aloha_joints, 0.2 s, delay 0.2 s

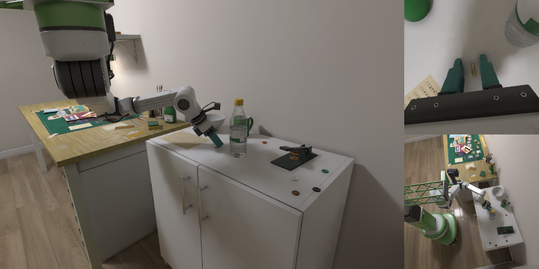R joints -75 65 93 121 -55 -68 159, 782 7 23, 52 -24 -82, -42 -91 0, 30. Torso joints 333. Camera 208 -642 370, 57 75 -34, 79 -62 -4
[-1.301, 1.129, 1.614, 2.117, -0.954, -1.194, 2.767, 0.32, 0.333]

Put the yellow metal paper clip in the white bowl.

[-1.301, 1.143, 1.655, 2.105, -0.940, -1.151, 2.751, 0.32, 0.334]
